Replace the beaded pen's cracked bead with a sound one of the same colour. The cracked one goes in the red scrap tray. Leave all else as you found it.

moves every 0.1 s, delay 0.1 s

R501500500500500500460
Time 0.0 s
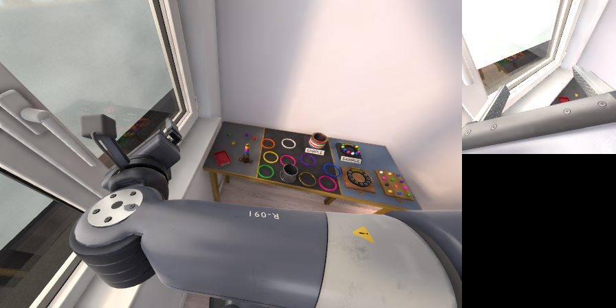C548 R456554315462530588578460547110e561523253

R502501502499501500460
R505503504498503501460
R509507509496505502460
R514512515494508502460
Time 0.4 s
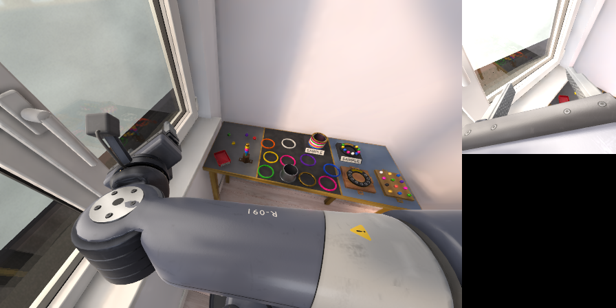C548 R458556317466533588581462545080e561523253

R518516520492512503460
R520519522490514504500
R522520524489515504500
R522520524490515504500
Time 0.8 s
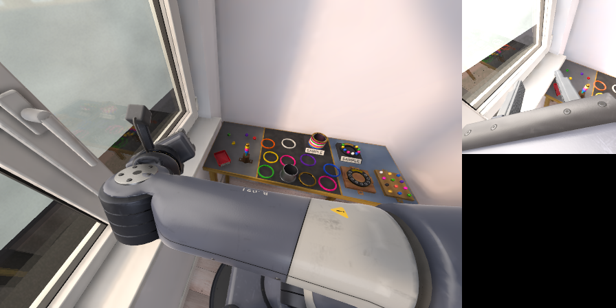C548 R466564327481544588590472533044e557523252

R522521523490515504500
R522520522490515505500
R522520523490516505500
R522520523491516505500
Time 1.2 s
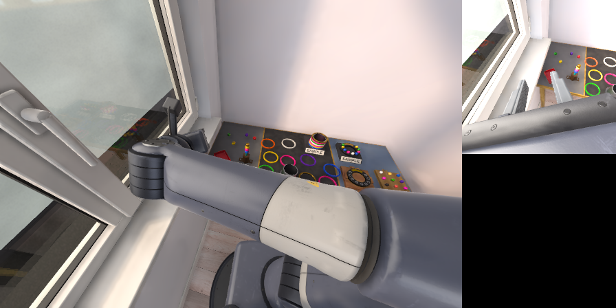C548 R474572336495555583597482518040e553522253

R521520522491516505500
R521520521491515506500
R521520522491515506500
R521520522491516506500
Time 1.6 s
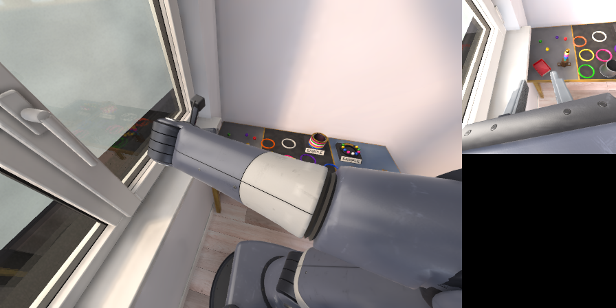C548 R484583347511568573599492493040e544522257

R520519521492516506500
R520519520492515506500
R520519521492515506500
R520519521492516506500
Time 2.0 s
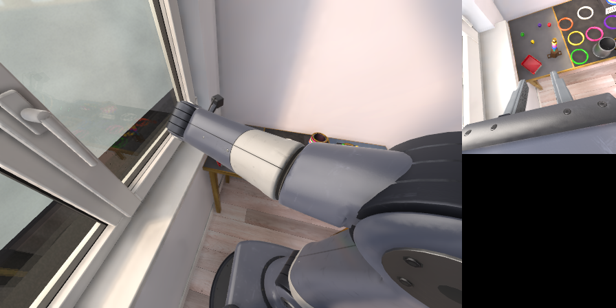C548 R492591357519578559596499470040e538523264

R519519520493516507500
R519520521493516507500
R519519521493516507500
R519519520493516507500
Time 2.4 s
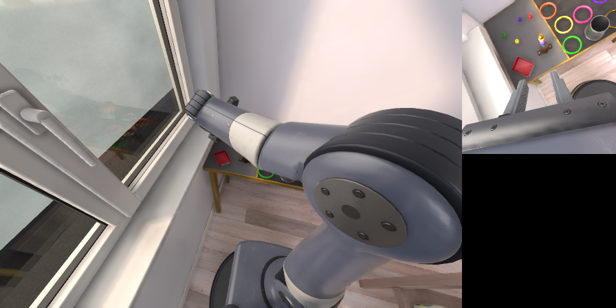C548 R499599365523586546587503451040e534525272

R519519520493515507500
R518519521493515507500
R518519521493516508500
R518518520494516508500
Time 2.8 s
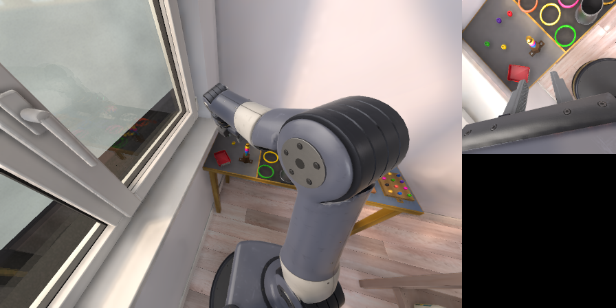C548 R507609376522593529570505429040e531529287

R518519520494516507500
R517518520494515507500
R517518520495515508500
R518519521495516508500
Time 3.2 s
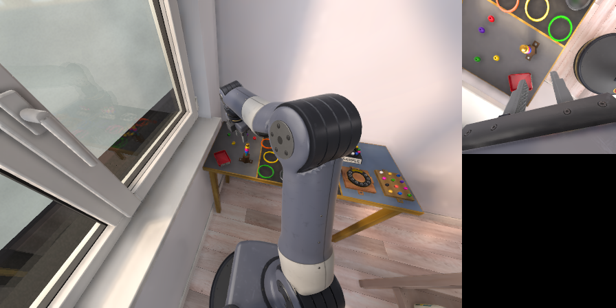C548 R515617386516598515550505414040e531536300

R517518521495516508500
R516518521495516509500
R515516519495514508500
R514515518496512507500
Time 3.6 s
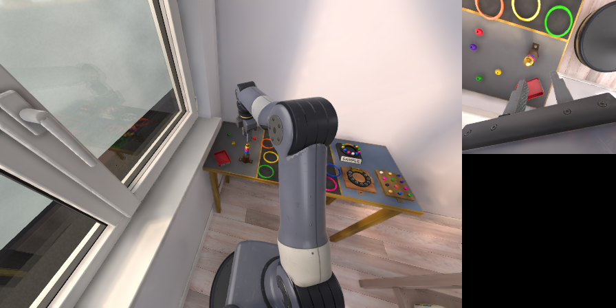C548 R522626395506600503528502404040e535544313

R511511513497510505500
R507507508498507504500
R503502504
R502500500
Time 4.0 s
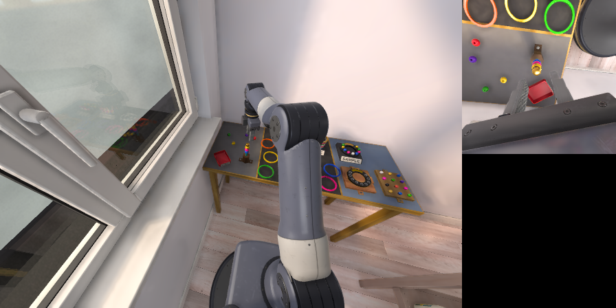C548 R525629400500600500518500402040e537549319

hold
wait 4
R501498498
hold
hold
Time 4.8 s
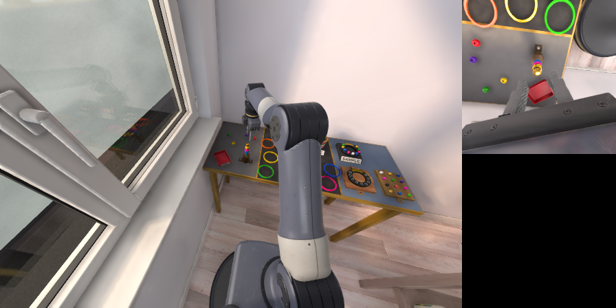C548 R525629400500600500518500402040e537549319

R501499498500502500500
R501500498500506500500
R500500499500512500500
R500501499500523500500
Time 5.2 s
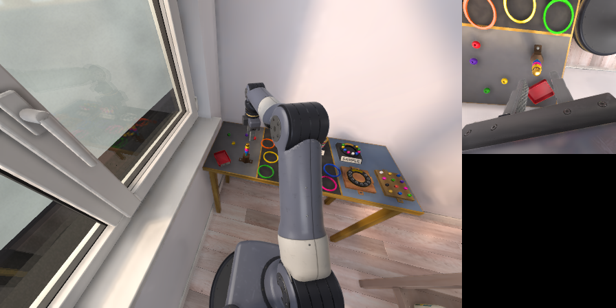C548 R525629399500600500511500401040e537549319

R500501499501533500500
R500501499501537500500
R500501500500539500500
R500502500500540500500
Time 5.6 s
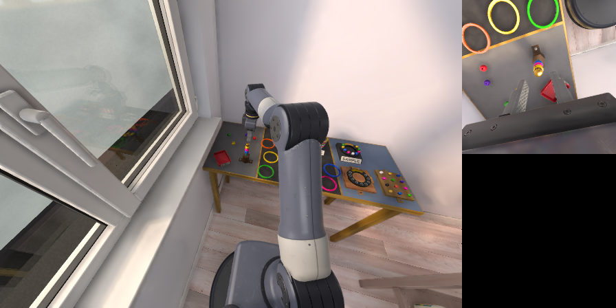C548 R525630400500600500462500408040e537549319

R500502499500541499500
R500502499501541499500
R500502500501541500500
R500501499500540500500
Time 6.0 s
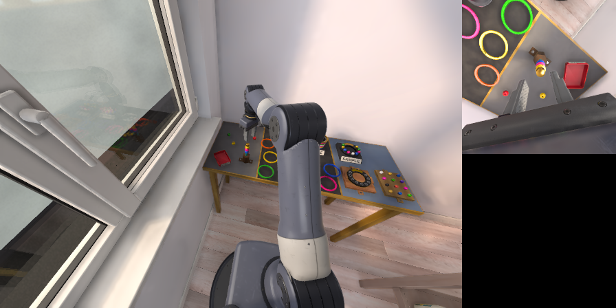C548 R524631400500600500415500447040e537550319

R500501499500541500500
R500502499501541500500
R500502499501541500500
R500502499500541500500
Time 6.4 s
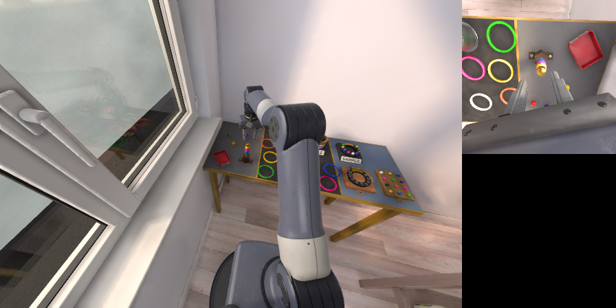C548 R524633400500600500400500507040e537550320

R500502500500541500500
R500502500500541500500
R500501499500541500500
R500502499501541499500
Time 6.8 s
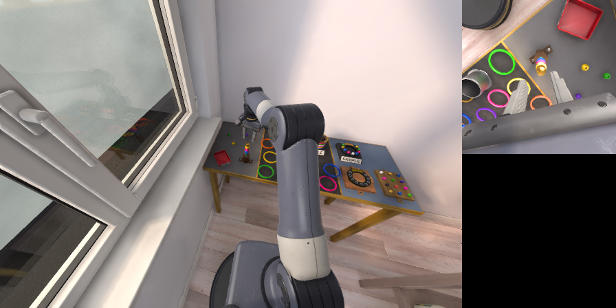C548 R524634400500600500418500557040e537551320

R500502499501541499500
R500502499500541500500
R501502500500540500500
R501502500501541500500
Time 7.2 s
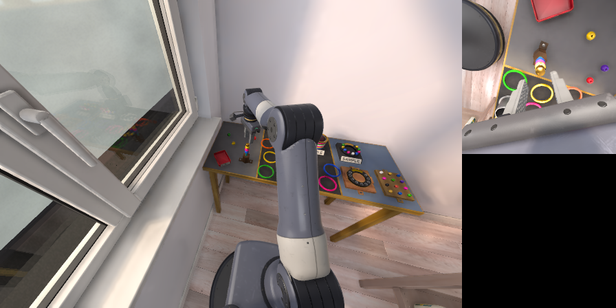C548 R524635400500600500475500597040e536551321

R500501499501541500500
R500501499501541500500
R500502499500541500500
R500502499500541500500
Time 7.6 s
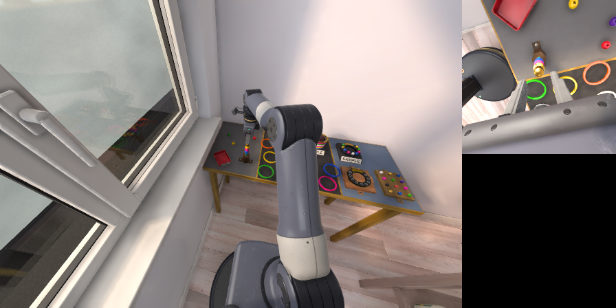C548 R523636401500600500536500593040e536552321

R500501499500541499500
R500501499500539499500
R500501500501536500500
R500501499501527500500
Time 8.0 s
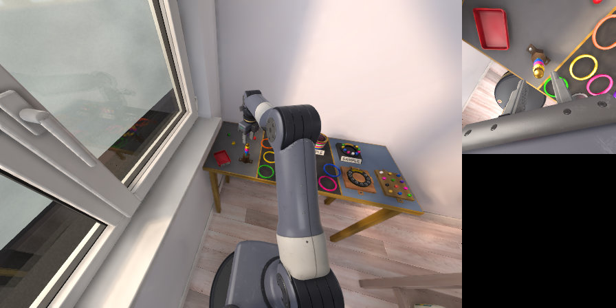C548 R523637401500600500583500556040e536552322

R500500499500517500500
R500499499500508500500
hold
hold
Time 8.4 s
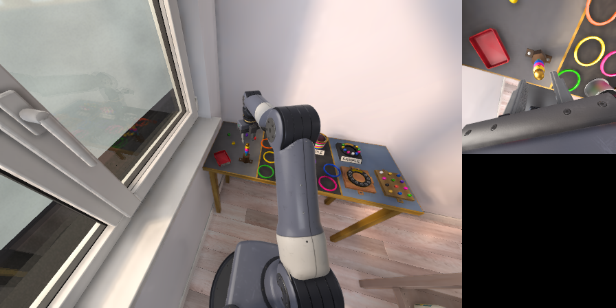C548 R523638401500600500593500536040e536552322

R501499499500500500500
R501500499500500500487
R501503499
R501507498
R501512499
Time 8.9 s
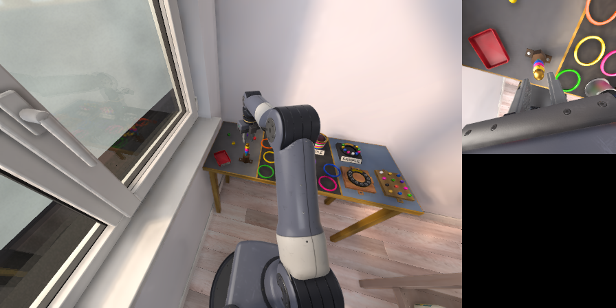C548 R523639401500600500593500537027e536553322

R501515499
R501513499
R500507499
R500503499
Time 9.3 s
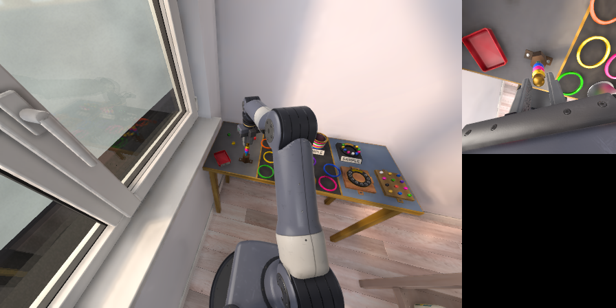C548 R523644401500600500593500537027e536554324

hold
hold
R501499498500500500486
hold
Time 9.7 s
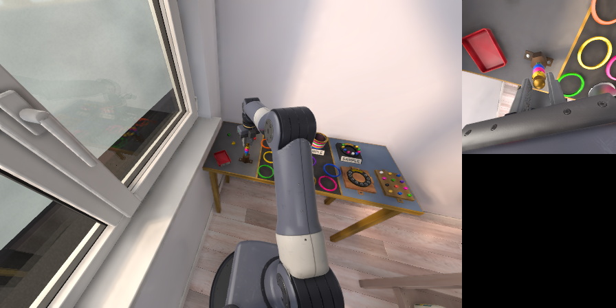C548 R523645401500600500593500537027e536555324

hold
hold
hold
R501498499501500500495
hold
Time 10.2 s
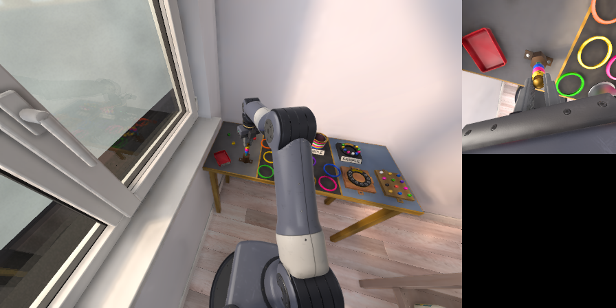C548 R523645401500600500593500537018e536555324

hold
hold
hold
R500499500500486500500
R500499500500471500500
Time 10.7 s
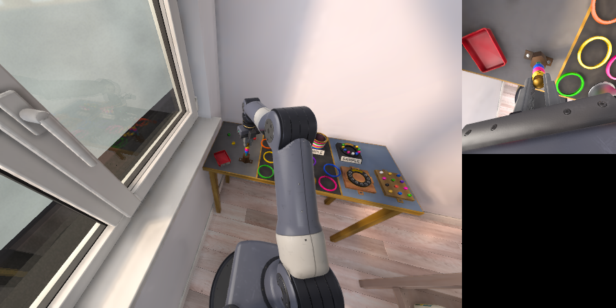C548 R523645401500600500590500544018e536555324

R501499499500459501500
R501499499500450501500
R500499499500446501500
R500499499500446501500
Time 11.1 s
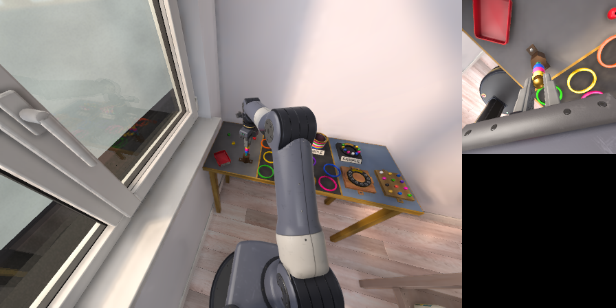C548 R523645401500600500539500592018e536555324

R500499499500446501500
R500499498499445501500
R500499498499445501500
R501499498499445501500
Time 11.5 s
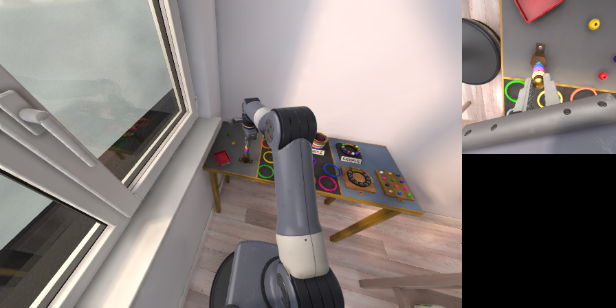C548 R523645401500600501459500591018e536554324

R501499498499446501500
R501499498499445500500
R501499498499445500500
R501499498499446500500
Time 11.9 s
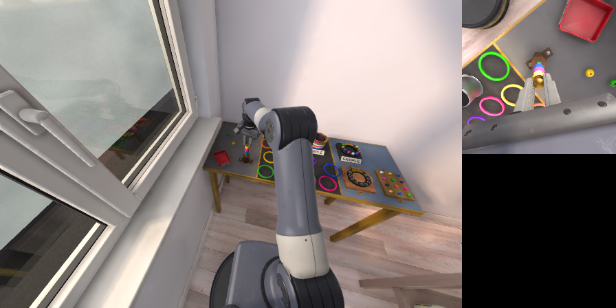C548 R523645401500600501409500541018e536554323

R501499499499446500500
R501499499499446500500
R501499499500446500500
R501499498500446500500
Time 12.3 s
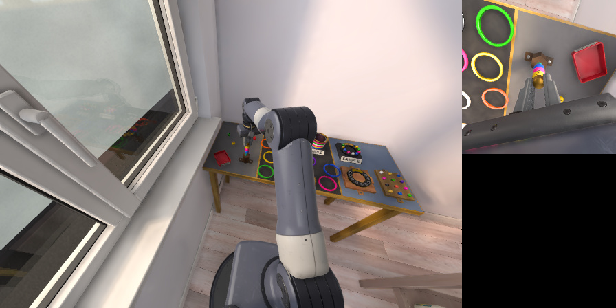C548 R523645401500600500413500451018e536554324

R501499498500446500500
R501499499499446500500
R501499499499446500500
R501499499500446500500
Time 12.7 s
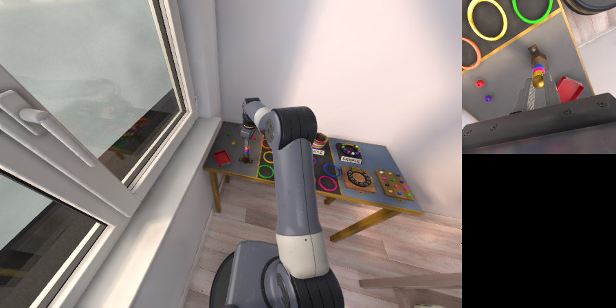C548 R523645401500600500476500403018e536555324

R501499498500446500500
R501499498500446500500
R501499499499446500500
R501499499499446500500
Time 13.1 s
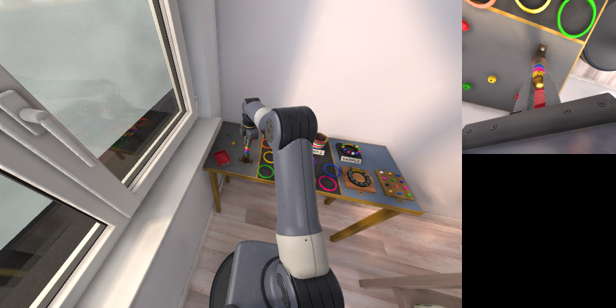C548 R523645401500600500555500417018e536554324

R501499498500446500500
R501499498500448500500
R501499499499456500500
R501499499499465500500
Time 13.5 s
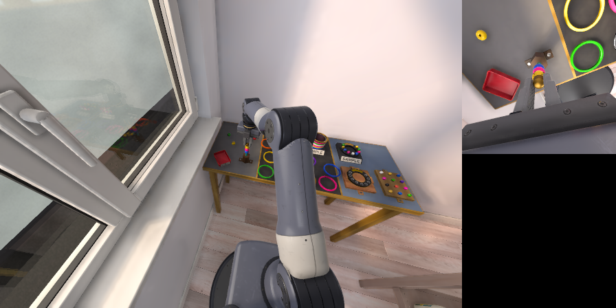C548 R523645401500600501596500471018e536554323

R501499498500480500500
hold
hold
R501499499
R501499499499500499510
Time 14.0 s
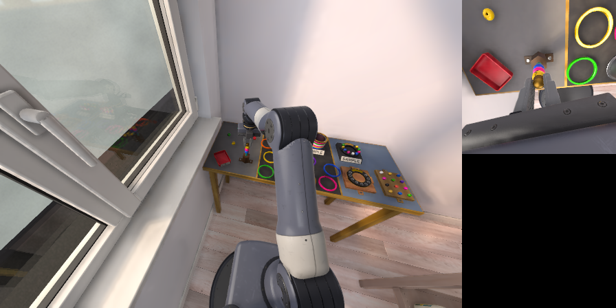C548 R523645401499600501600501495018e536554323

R501499499500500499507
R501499499500500500500
hold
R500499499500502500500
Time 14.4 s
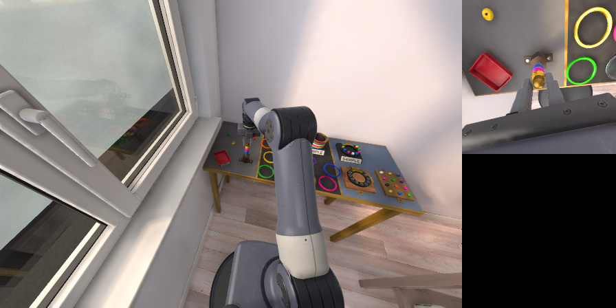C548 R523645401500600500600500495025e536555324

R500499499500514500500
R501499499500528500500
R501499498501541500500
R500499498501550499500
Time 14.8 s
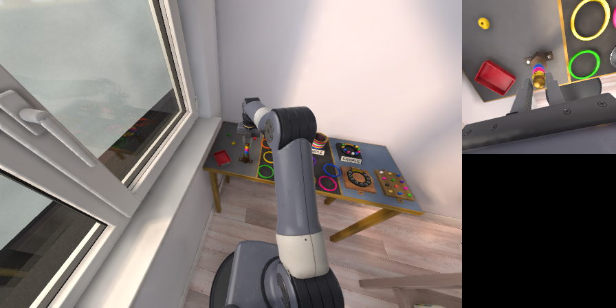C548 R523645401500600500594500466025e536554324

R500499499500553499500
R501499499500554500500
R501499499501555500500
R501499499501555500500
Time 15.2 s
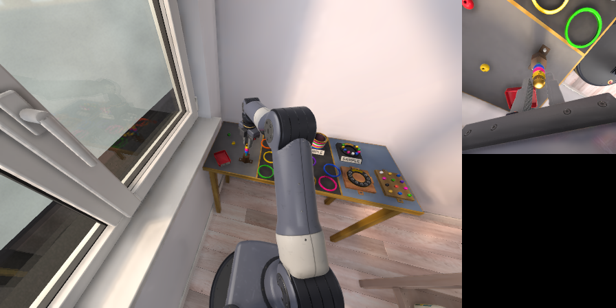C548 R523645401500600500541500409025e536554324

R500499499500555500500
R501499499500555500500
R501499499500553499500
R501499499500554499500
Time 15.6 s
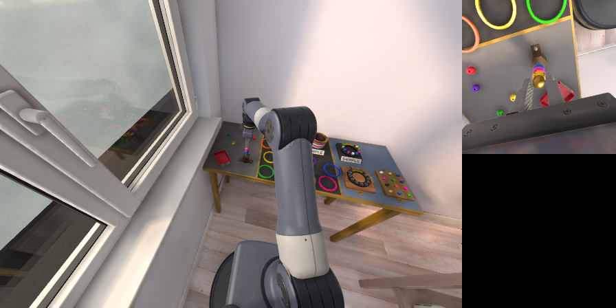C548 R523645401500600500460500408025e536555324

R500499499501554500500
R500499498501554500500
R501499498500554500500
R501499499500554500500
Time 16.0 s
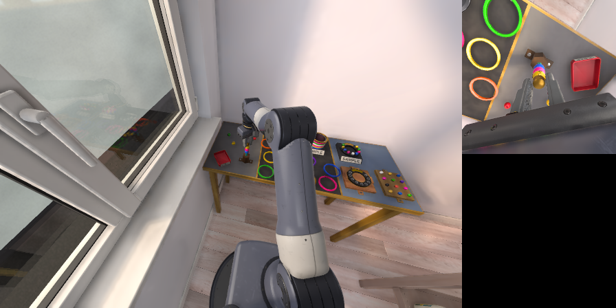C548 R523645401500600500405500468025e536555324

R501499499501554499500
R500499499501554499500
R500499499500554500500
R501499499500554500500
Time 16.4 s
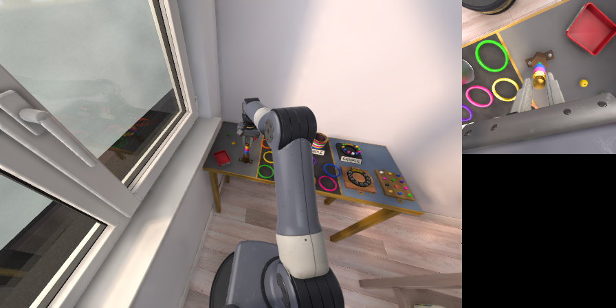C548 R523645401500600500412500548025e536555324

R501499499501554500500
R501499499501553500500
R501499499501554500500
R501499499500555499500
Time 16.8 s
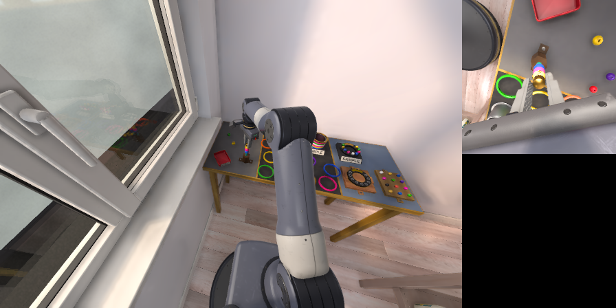C548 R523645401500600500476500597025e536555324

R500499498500554499500
R500499499501555500500
R501499499501555500500
R501499499500552500500
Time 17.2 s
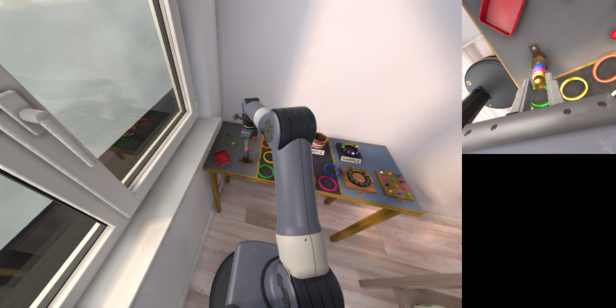C548 R523645401500600500556500583025e536555324

R500499499500544500500
R501499499501534499500
R501499498501520499500
hold
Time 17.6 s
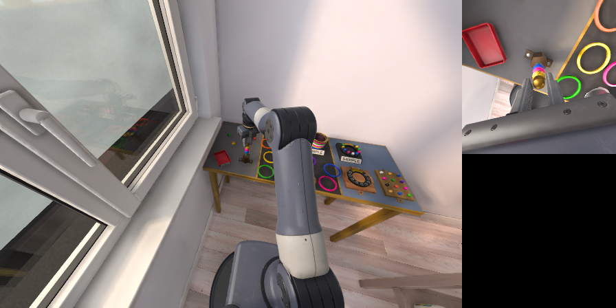C548 R523645401500600500593500537025e536554324

hold
R500499499500500501489
hold
R501499499
